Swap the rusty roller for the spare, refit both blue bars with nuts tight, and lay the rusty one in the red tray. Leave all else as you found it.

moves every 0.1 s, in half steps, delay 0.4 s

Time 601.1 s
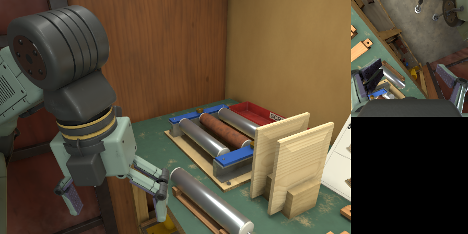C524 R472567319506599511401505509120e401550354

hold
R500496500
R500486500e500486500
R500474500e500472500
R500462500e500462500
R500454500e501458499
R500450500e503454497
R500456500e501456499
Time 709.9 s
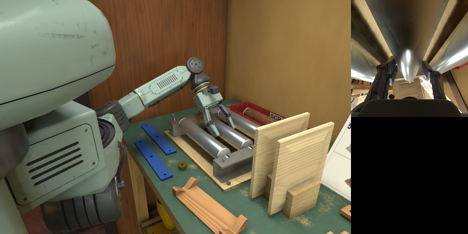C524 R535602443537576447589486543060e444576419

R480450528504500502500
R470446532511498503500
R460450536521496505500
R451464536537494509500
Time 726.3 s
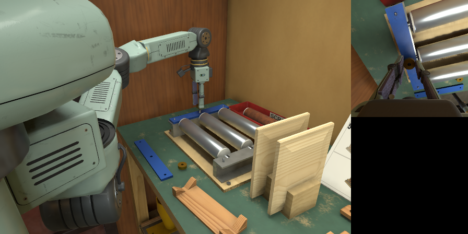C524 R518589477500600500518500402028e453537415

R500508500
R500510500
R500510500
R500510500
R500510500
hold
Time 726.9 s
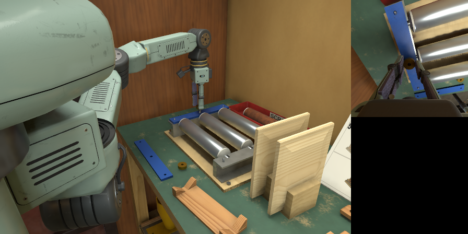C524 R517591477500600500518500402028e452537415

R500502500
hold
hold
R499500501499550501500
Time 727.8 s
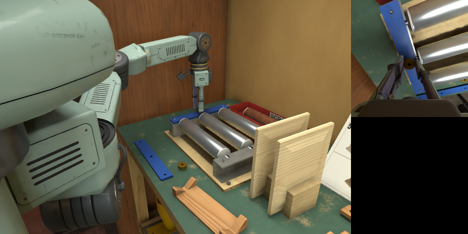C524 R518593477500600500503500400028e452539416

R500500500500616500500
R500500500500616500500
R500500500500618500500
R500500500500618500500
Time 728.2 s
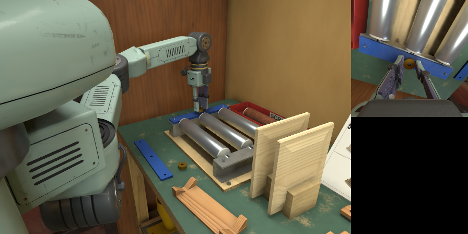C524 R518593477500600500424500435028e451541417

R500500500500618500500
R499500499500620500500
R499500499500620500500
R499500499499618501500
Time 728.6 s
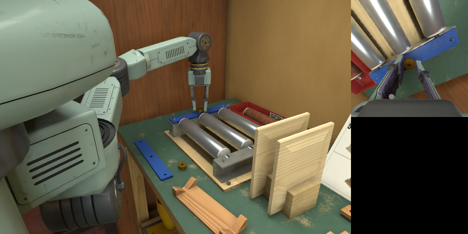C524 R518593478500600500402500518028e451543417

R499500499501616501500
R499500499500618500500
R499500499499618501500
R499500499501616501500
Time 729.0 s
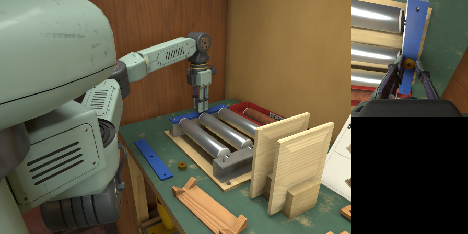C524 R518593478501600500453500588028e451546418

R499500499500620500500
R499500499499618501500
R499500499500616500500
R497500500500616500500
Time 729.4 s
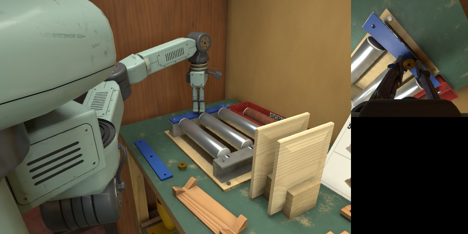C524 R518593478501600500539500592028e451547418

R497500500500616503500
R497500500501608501500
R497500500500566500500
hold
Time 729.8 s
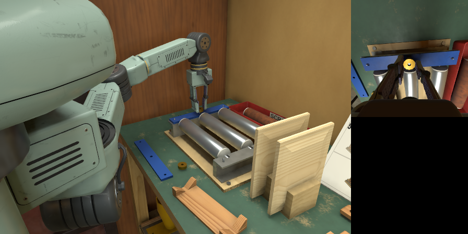C524 R518593477501600500597499526028e451549418

R497500500500504503500
hold
hold
R497500500500498500510
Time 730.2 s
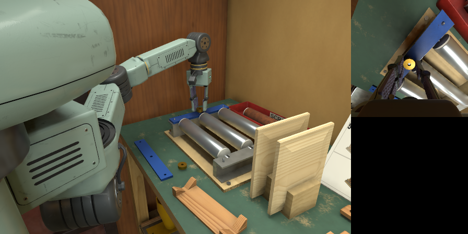C524 R518593477501600500589499455028e451550419

R497500500500498500508
hold
hold
hold
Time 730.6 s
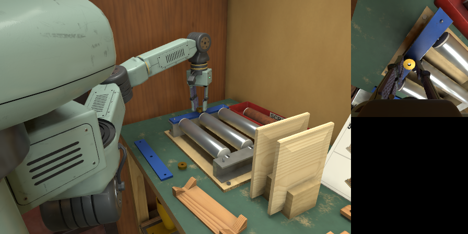C524 R518593477501600500588499453028e451549419

hold
hold
hold
R503500500500492500500
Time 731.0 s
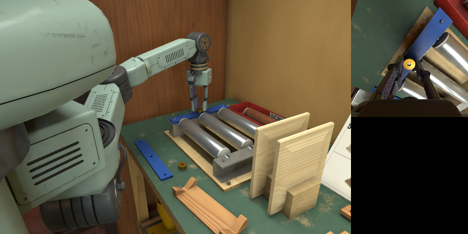C524 R518593477501600500588499453028e451550419

R500500500500450500500
R500500500500406500500
R500500500500386500500
R500498500500382500500
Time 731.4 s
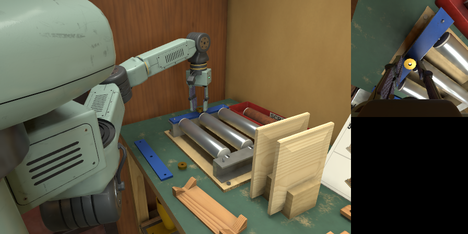C524 R517593477501600500589499454036e451550419

R500498500500382500500
R500500500500382500500
R500500500500384500500
R500500500500384500500
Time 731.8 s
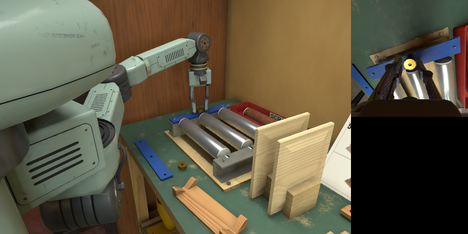C524 R517593477500600500598500522036e451549418

R500500500500382500500
R500500500500382500500
R500500500500382500500
R500500500500382500500
